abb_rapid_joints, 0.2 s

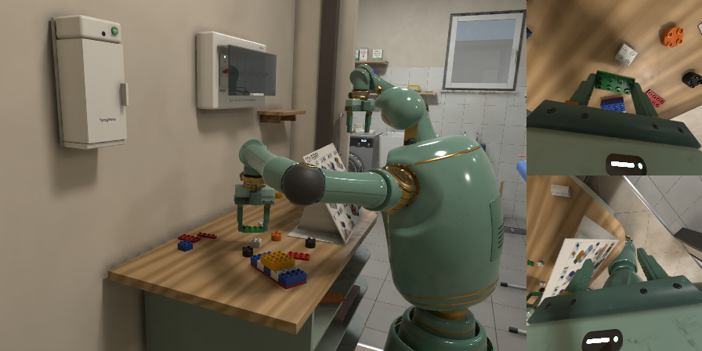R joints 164 50 -103 98 -111 151 20, 432 -270 1140, -1 1 -100, -49 -87 0, 77. L joints 143 74 -117 115 -117 113 -45, 473 380 896, 2 1 -100, -73 -69 -2, 63. Torso joints 157. Base. Camera -188 1291 1276, 56 -81 -20, -82 -57 2
T_ROB_R: MoveAbsJ [164.0,49.8,-103.3,98.0,-111.4,151.1,19.6], vmax, fine, tool0;
T_ROB_R: g_MoveTo 77.3;
T_ROB_L: MoveAbsJ [143.3,74.5,-116.9,115.1,-116.7,112.8,-45.0], vmax, fine, tool0;
T_ROB_L: g_MoveTo 62.6;
Set_torso [157.1];
Set_base [0.0,0.0,0.0];

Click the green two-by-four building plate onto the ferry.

T_ROB_L: MoveAbsJ [148.4,85.0,-117.6,122.1,-123.8,123.0,-48.9], vmax, fine, tool0;
T_ROB_L: g_MoveTo 52.5;
